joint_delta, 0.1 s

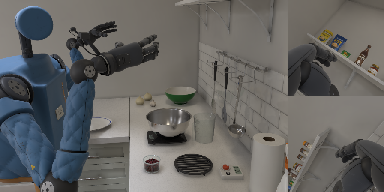R joints 39 36 3 137 -119 59 -74, 429 -177 617, 22 96 16, 97 -23 6, 96, tips 17 -13 122, 29 106 124, 6 107 125, -18 107 121. L joints 24 38 68 143 62 -84 72, 296 487 630, 91 -41 4, -35 -84 -42, 96, tips 17 13 122, 29 -106 124, 6 -107 125, -18 -107 121. Torso joints 551. Camera 418 -1027 702, 3 96 -29, 100 -5 -5

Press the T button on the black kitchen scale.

R486518491501498476506500 L486490502501500511494500 T525
